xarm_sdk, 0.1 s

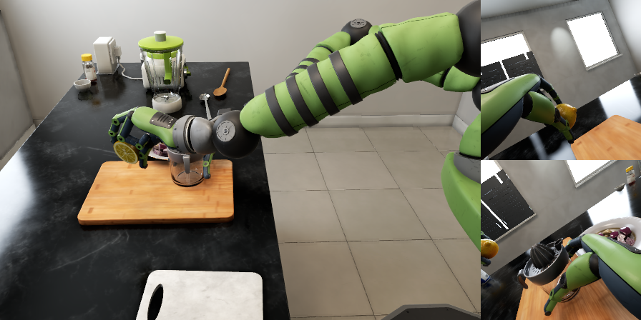R 805 -180 53, 51 73 -45, 83 -55 5, 89, tips 15 -10 144, 23 94 144, 6 94 144. L 905 -41 181, 57 -35 -74, -73 18 -65, 35, tips 15 -6 146, 16 -76 144, 6 -36 67. Camera 717 642 585, -3 -85 -53, -100 4 0
right.set_servo_cartesian([805.2, -179.8, 53.3, 173.8, -62.9, 62.0])
right.set_gripper_position(639)
right.move_thumb(15.4, -10.1, 143.8)
right.move_index(23.1, 93.7, 143.7)
right.move_middle(6.0, 93.6, 143.9)
left.set_servo_cartesian([904.8, -41.3, 181.0, -138.6, -8.7, -111.6])
left.set_gripper_position(250)
left.move_thumb(15.4, -6.3, 146.1)
left.move_index(15.6, -76.0, 143.9)
left.move_middle(6.4, -36.0, 66.8)

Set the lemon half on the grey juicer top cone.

right.set_servo_cartesian([805.4, -179.8, 53.2, 173.9, -62.9, 61.9])
right.set_gripper_position(530)
right.move_thumb(15.6, -6.0, 144.8)
right.move_index(23.1, 89.9, 143.7)
right.move_middle(6.0, 89.3, 142.9)
left.set_servo_cartesian([887.9, -65.4, 184.0, -137.8, -21.0, -108.3])
left.set_gripper_position(140)
left.move_thumb(15.7, -15.0, 147.9)
left.move_index(16.2, -64.5, 141.7)
left.move_middle(6.4, -36.0, 66.5)
